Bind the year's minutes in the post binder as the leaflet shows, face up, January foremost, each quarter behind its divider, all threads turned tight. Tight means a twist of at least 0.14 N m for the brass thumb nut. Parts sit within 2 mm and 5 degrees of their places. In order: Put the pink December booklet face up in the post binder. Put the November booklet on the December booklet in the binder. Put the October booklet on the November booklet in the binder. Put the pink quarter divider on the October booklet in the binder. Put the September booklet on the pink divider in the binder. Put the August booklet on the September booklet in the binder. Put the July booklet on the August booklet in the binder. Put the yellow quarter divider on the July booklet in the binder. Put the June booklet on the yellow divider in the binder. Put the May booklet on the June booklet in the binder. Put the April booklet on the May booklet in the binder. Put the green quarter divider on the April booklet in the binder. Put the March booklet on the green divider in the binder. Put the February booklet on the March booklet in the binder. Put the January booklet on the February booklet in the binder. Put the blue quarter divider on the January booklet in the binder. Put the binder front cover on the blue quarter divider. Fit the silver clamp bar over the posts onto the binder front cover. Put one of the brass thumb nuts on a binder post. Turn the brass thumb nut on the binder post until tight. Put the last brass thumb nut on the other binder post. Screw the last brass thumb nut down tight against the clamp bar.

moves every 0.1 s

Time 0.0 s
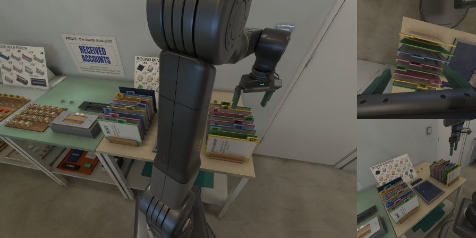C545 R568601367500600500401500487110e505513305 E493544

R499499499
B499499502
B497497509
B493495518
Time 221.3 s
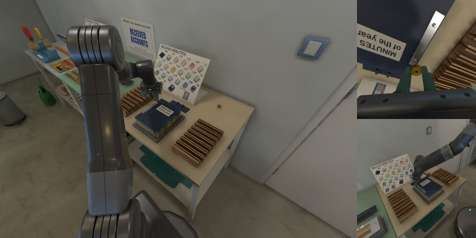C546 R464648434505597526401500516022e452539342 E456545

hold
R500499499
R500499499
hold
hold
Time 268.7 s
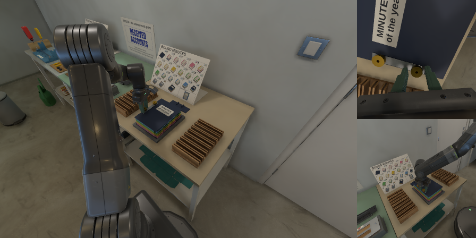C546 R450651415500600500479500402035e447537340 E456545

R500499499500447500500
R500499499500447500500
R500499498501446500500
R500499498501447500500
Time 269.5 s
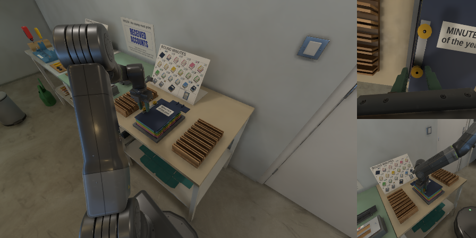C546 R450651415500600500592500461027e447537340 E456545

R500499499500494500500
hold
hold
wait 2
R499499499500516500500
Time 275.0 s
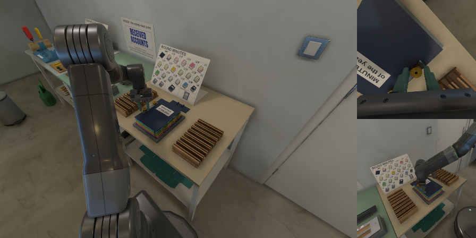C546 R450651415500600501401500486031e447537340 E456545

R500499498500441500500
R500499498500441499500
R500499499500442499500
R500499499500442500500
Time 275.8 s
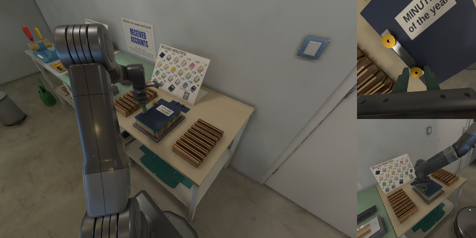C546 R450651415500600500540500408031e447537340 E456545

R500499499501442500500
R500499499501444500469
R500499499500460500500
R500499499500479500500
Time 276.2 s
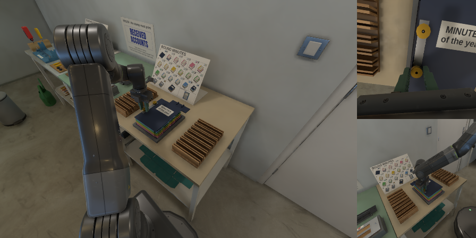C546 R450651415500600500592500460023e447537340 E456545

R500499499500492500500
hold
hold
hold
hold
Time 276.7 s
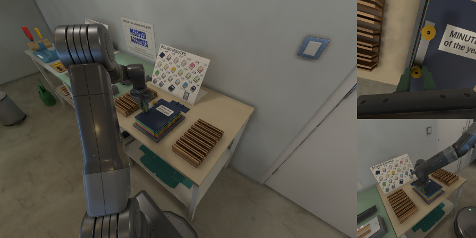C546 R450651415500600500594500467022e447538340 E456545

R500499499501516500500
R500499499501533500500
R500499499500546500500
R500499499500554500500
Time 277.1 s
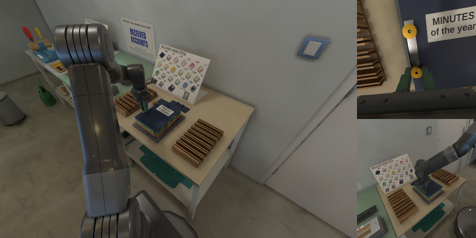C546 R451651415500600500566500425022e447537340 E456545

R500499499500558500500
R500499499500558500500
R500499499500558500500
R500499499500559500500
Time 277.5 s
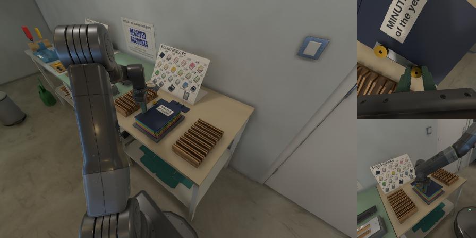C546 R451651415500600500486500401022e447537340 E456545

R500499499500559501500
R500499499501559501500
R500499499500559500500
R500499499500559500500
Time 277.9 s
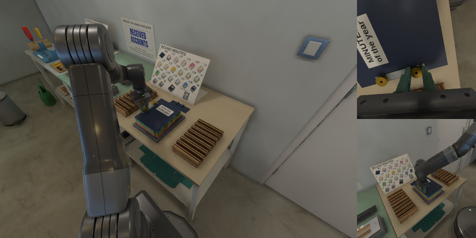C546 R450651415500600500422500438022e447538340 E456545

R500499499500559500500
R500499499500558500500
R500499499501558500500
R500499499501559500500
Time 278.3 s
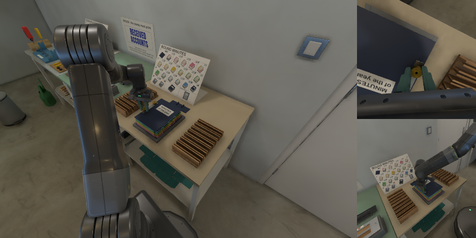C546 R451651415500600500404500529022e447538340 E456545

R500499499500559501500
R500499499500559501500
R500499499501559500500
R500499499501559500500
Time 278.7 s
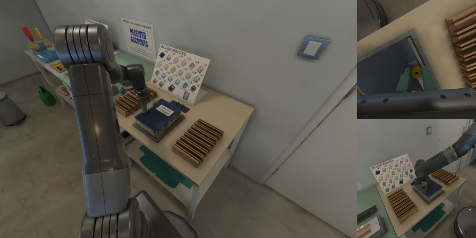C546 R451651415500600500460500592022e447538340 E456545

R500499499500559500500
R500499499500558500500
R500499499501558500500
R500499499501559500500
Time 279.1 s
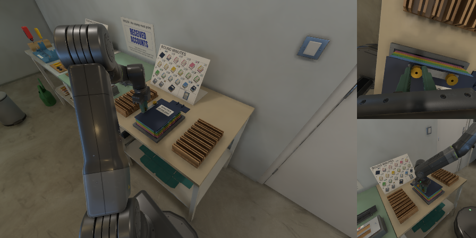C546 R451651415500600500543500590022e447538340 E456545

R500499499501559500500
R500499499501556500510
R500499499501540500509
R500499499501521500500
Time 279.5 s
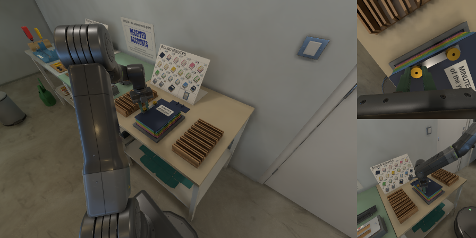C546 R451651415500600500589500545022e447538340 E456545

R500499499501508500500
hold
hold
R500499499500500500500
hold
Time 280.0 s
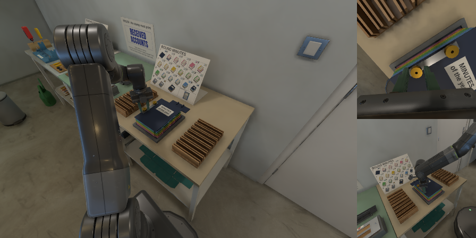C546 R451651415500600501592500539031e447537340 E456545

hold
R500499498500484500500
R500499498500467500500
R500499499500454500500
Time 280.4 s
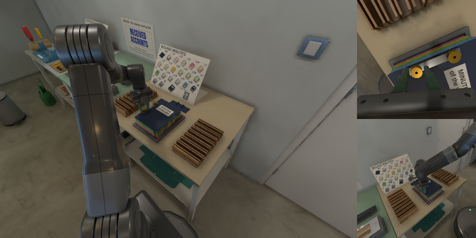C546 R451651415500600500581500559031e447537340 E456545

R500499499500446500500
R500499499500443500500
R500499499500442500500
R500499499500442500500
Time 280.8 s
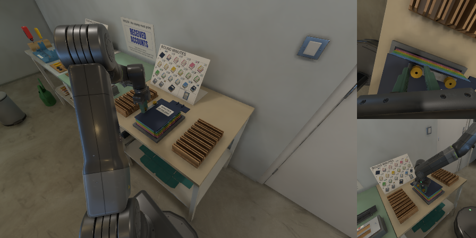C546 R451651415500600500513500599031e447538340 E456545

R500499498500442500500
R500499498500442500500
R500499499500441500500
R500499499500441500500
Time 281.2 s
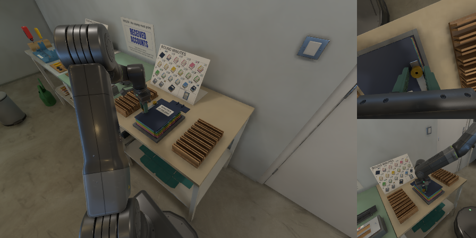C546 R451651415500600500433500574031e447538340 E456545

R500499499501442500500
R500499499501442500500
R500499499500442499500
R500499499500442499500
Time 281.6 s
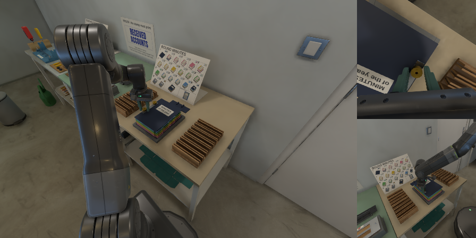C546 R451651415500600501400500498031e447537340 E456545

R500499498500442500500
R500499498500441500500
R500499499500441499500
R500499499500442499500
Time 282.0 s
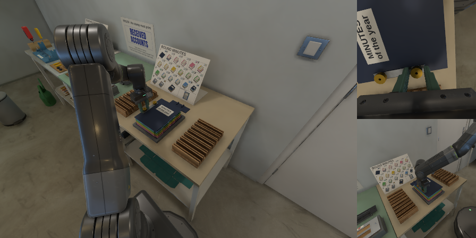C546 R451651415500600500436500423031e447537340 E456545

R500499499500442500500
R500499499500442500500
R500499499500442500500
R500499499500442500500
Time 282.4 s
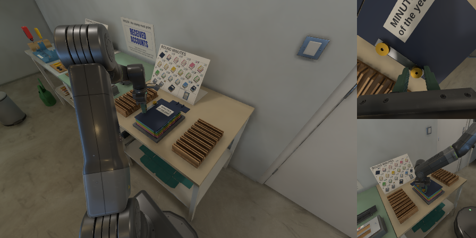C546 R451651415500600500505500400031e447538340 E456545

R500499498500442500500
R500499498501441500500
R500499499501444500469
R500499499500461500500
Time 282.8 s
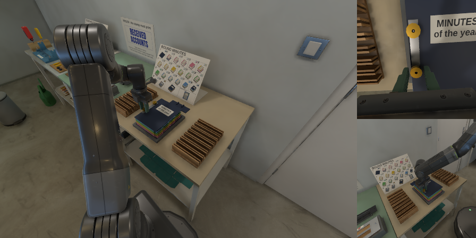C546 R451651415500600501585500447031e447537340 E456545

R500499499500479500500
R500499499500491500500
hold
hold
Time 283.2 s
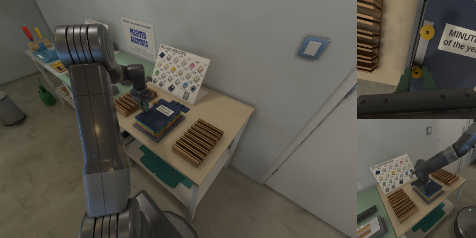C546 R451651415500600500593500464022e447538340 E456545

hold
hold
R500499499500516500500
R500499499500533500500
R500499499501547500500
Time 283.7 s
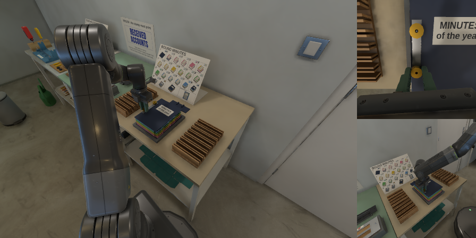C546 R451651415500600500583500444022e447538340 E456545

R500499499500554500500
R500499499500557500500
R500499499500558500500
R500499499500559500500
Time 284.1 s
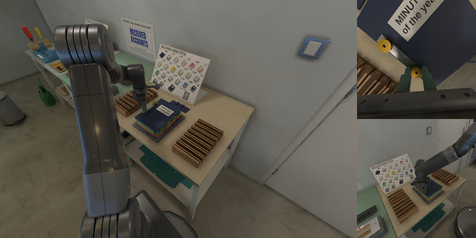C546 R451652415500600500505500400022e447538340 E456545

R500499499500559500500
R500499499501558500500
R500499499501558500500
R500499499500558500500
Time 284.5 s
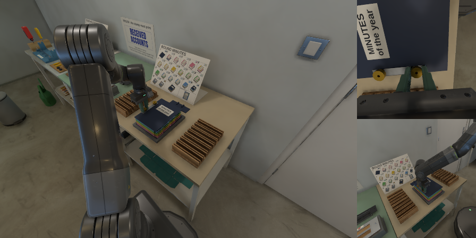C546 R451652415500600500427500431022e447538340 E456545

R500499499500559500500
R500499499501559501500
R500499499501558501500
R500499499500558500500
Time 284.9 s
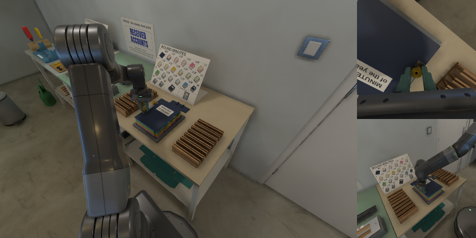C546 R451652415500600500400500510022e447537340 E456545

R500499499500559500500
R500499499500559500500
R500499499500558501500
R500499499501558500500
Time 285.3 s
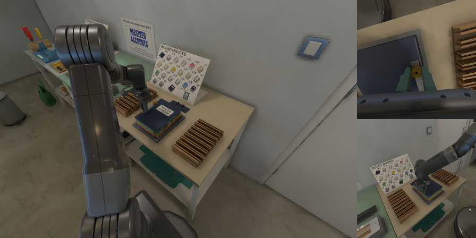C546 R451652415500600500443500582022e447538340 E456545

R500499499501558500500
R500499499501559501500
R500499499501559501500
R500499499501558500500
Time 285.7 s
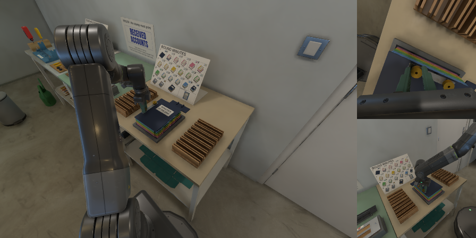C546 R451652415500600500525500597022e447538340 E456545

R500499499500558500500
R500499499500558500500
R500499499501555500510
R500499499501540500509
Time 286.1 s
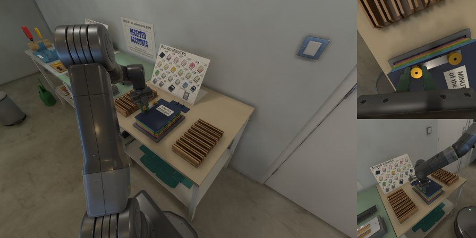C546 R451652415500600500587500549022e447538340 E456545

R500499499500522500500
R500499499500509500500
hold
R500499498
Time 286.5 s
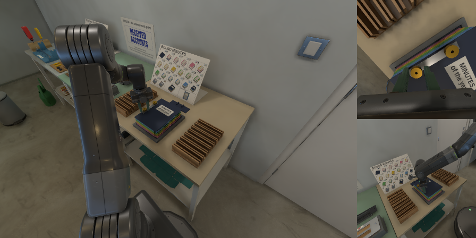C546 R451652415500600500593500538031e447538340 E456545

hold
hold
hold
R500499499500484500500
R500499499500467500500
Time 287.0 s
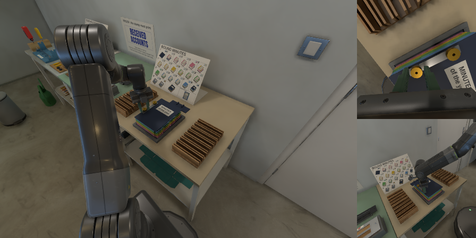C546 R451652415500600500586500552031e447538340 E456545

R500499499500454500500
R500499499500446500500
R500499498500442500500
R500499498500441500500
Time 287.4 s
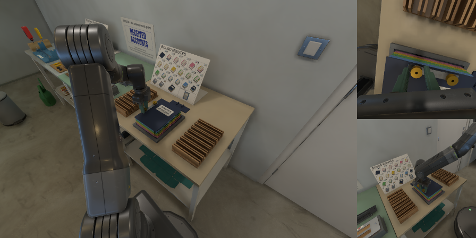C546 R451652415500600500523500597031e447538340 E456545

R500499499500441500500
R500499499500442500500
R500499499500442500500
R500499499500441500500
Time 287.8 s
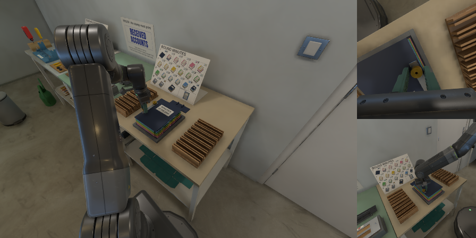C546 R451652415500600500442500581031e447538340 E456545

R500499499500441500500
R500499498500442500500
R500499498501442500500
R500499499501441500500
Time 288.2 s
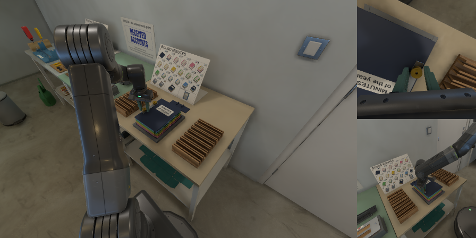C546 R451652415500600501402500519031e447537340 E456545

R500499499500441499500
R500499499500441499500
R500499499500442500500
R500499499500442500500
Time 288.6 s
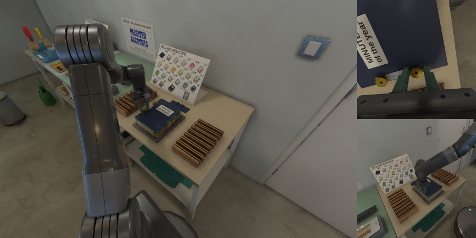C546 R451652415500600500429500430031e447537340 E456545

R500499499500441500500
R500499499500441499500
R500499499500442499500
R500499498500442500500
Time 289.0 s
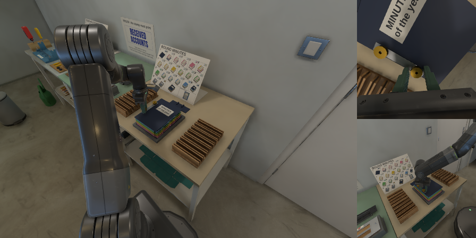C546 R451652415500600500507500400031e447538340 E456545

R500499498500441500500
R500499499500441500500
R499499499500441500500
R500499499501445500469
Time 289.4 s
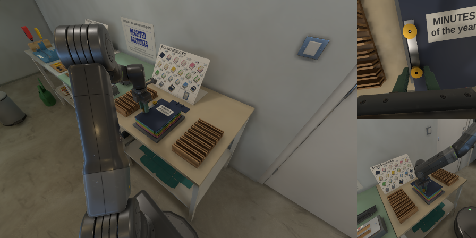C546 R450652415500600500574500432031e447538340 E456545

R500499498501461500500
R500499499500479500500
R500499499500491500500
hold
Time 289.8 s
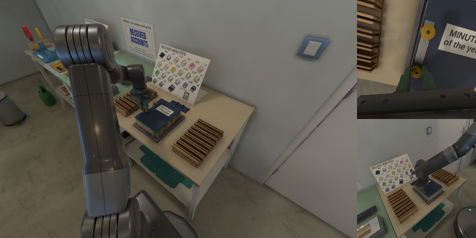C546 R450652415500600500594500466022e447538340 E456545

hold
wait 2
R500499499500516500500
R500499499500533500500
R500499499500546500500
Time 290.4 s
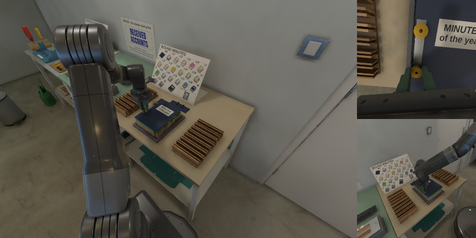C546 R450652415500600500584500445022e447538340 E456545

R500499499500554500500
R500499499500558500500
R500499499500559500500
R500499499501559500500
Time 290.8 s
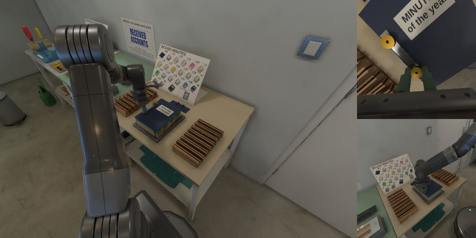C546 R450652415500600500517500401022e447538340 E456545

R500499499501558500500
R500499499500558501500
R500499499500559501500
R500499498500559500500
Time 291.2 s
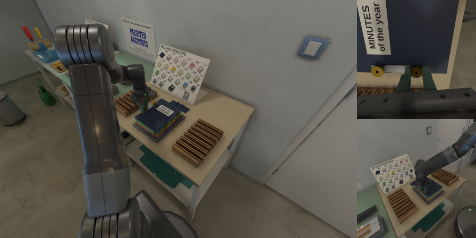C546 R450652415500600500436500423022e447538340 E456545

R500499498500558500500
R500499498500558500500
R500499498500559500500
R500499498500559500500
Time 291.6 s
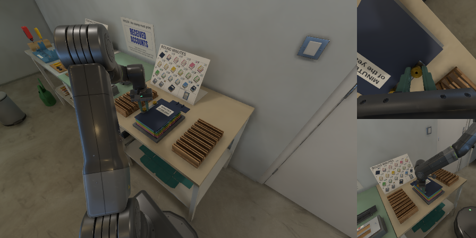C546 R450652415500600500400500498022e447538340 E456545

R500499498500559500500
R500499498501558500500
R500499498501558500500
R500499498500559501500
